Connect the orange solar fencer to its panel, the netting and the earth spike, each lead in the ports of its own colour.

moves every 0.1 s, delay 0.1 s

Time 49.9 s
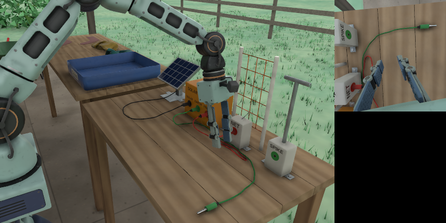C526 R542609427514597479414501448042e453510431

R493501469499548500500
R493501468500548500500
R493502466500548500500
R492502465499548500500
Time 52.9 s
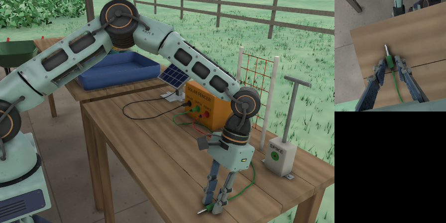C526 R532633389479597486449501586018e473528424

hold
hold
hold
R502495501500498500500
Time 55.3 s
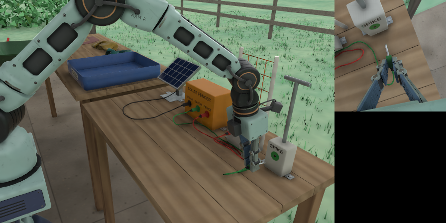C526 R564619413524597510544499410013e469511395

R517501513500495499500
R510501507
hold
hold
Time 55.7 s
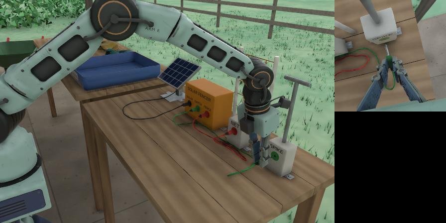C526 R570620418524596512550498414013e475519396

hold
hold
R501500500
R503500501
R505500503
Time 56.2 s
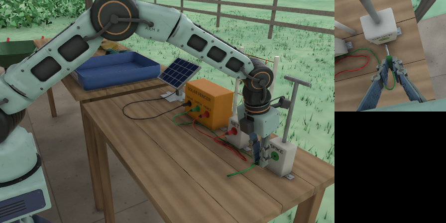C526 R571620418524596512550498414013e475519396

R506500503
R505500503
R505500503
R505501503
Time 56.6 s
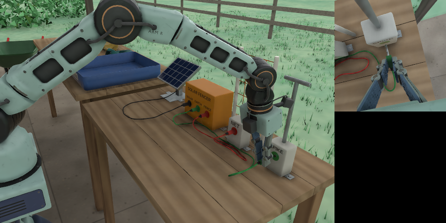C526 R573620419524596512550498414013e476521397

R505500503
R505500503
R505500503
R505500502
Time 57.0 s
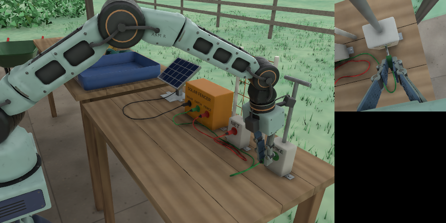C526 R575620420524596512550498414013e478523397

R505500502
R506500503
R507500504
R509501504501500499500
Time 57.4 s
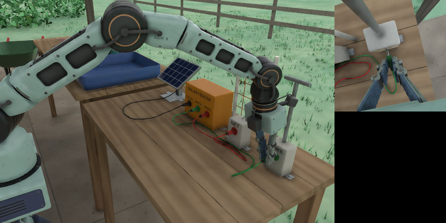C526 R576620421523597512550498414013e479525398

R508501504
R508500504
R510500505
R511501506
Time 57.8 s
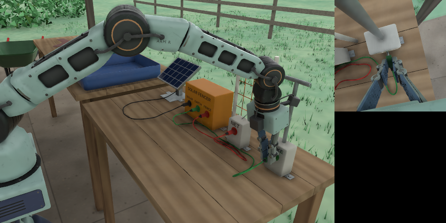C526 R578620422522597512551499414013e480528398

R513501507
R514501508
R513501507
R512501507
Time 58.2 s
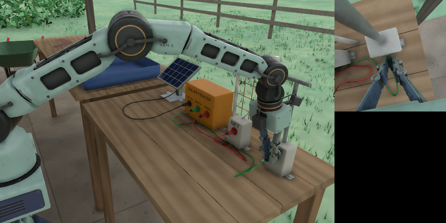C526 R580620423522597512551499414013e482531399

hold
hold
R504501502
R499501499
